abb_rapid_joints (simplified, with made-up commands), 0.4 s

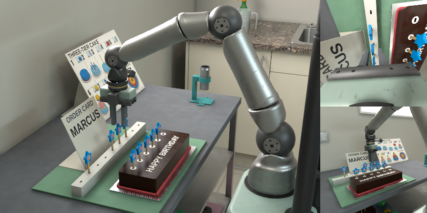R joints 2 22 6 96 -3 62 -85, 551 26 1004, 0 0 -100, -100 0 0, 26. Torso joints 473. Camera -115 1374 1688, 33 -86 -39, -93 -36 0
MoveAbsJ [2.1,21.8,6.4,96.2,-2.5,62.2,-84.9], v10, fine, tool0;
g_MoveTo 26.0;
Set_torso [472.5];

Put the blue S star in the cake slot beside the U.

MoveAbsJ [2.1,23.7,6.3,99.0,-2.9,57.4,-84.6], v100, fine, tool0;
